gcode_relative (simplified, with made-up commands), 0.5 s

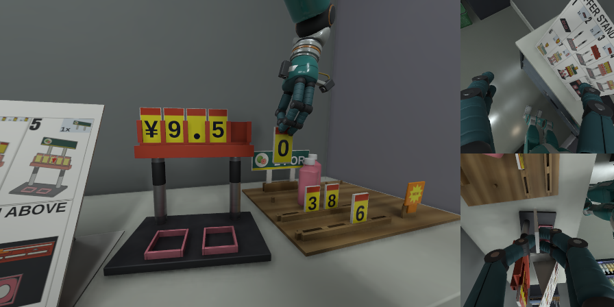R 327 -402 247, 14 21 -97, -82 57 0, 0, tips 0 -9 145, 12 8 146, -12 8 146. L 390 323 376, 50 1 -86, 30 -94 17, 126, tips 0 75 145, 12 -74 147, -12 -74 147. Base. Head -46 6. Camera 172 -66 225, 69 -71 -11, -72 -70 0

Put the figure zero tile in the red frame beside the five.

T1 G91 G1 X40.5 Y65.2 Z104.3 A0.4 B0.1 C-3.8 S0.4
